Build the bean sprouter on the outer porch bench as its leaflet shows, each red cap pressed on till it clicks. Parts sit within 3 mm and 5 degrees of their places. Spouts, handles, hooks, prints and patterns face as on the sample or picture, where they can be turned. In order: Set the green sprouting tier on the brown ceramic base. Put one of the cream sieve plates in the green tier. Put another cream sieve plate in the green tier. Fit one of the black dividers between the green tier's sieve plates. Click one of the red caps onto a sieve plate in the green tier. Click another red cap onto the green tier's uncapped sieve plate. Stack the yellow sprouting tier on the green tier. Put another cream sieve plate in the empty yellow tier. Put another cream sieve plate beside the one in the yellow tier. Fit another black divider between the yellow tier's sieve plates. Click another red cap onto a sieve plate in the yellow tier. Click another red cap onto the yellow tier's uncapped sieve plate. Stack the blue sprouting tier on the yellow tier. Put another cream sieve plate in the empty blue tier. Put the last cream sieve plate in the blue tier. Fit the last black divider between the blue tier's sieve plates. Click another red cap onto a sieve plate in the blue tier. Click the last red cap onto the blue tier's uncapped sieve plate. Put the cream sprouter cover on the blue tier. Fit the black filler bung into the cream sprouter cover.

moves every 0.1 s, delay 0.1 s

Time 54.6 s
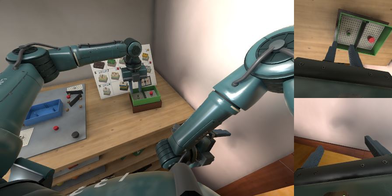C542 R566599296592532524524408532110e556520293 L484593364501600500596499527031e423535322

L452504474
L452505474
L452505474
L452505474
L452505474
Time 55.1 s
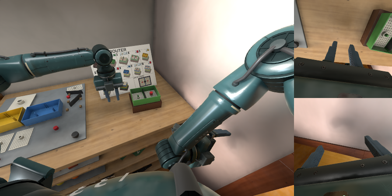C542 R565599296592532524524408532110e556519293 L456595349500600500596500527031e397536308

L452505474
L453505473
L453506473
L453506474
L453505475
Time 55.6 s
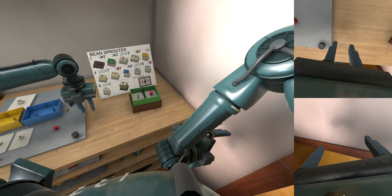C542 R565599296592532524524408532110e556519293 L430598334500600500596499527031e377539285

L453505474
L453506473
Re500499500 L453507474e490505450
L453507474e495508451
L454507474e498506453
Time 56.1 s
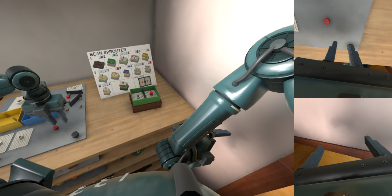C542 R565599296592532524524408532110e556519293 L405601320500600500596499527031e368541257

L454507474
L453507474
L453507474499500500500
L453508474
L454509474e507502471
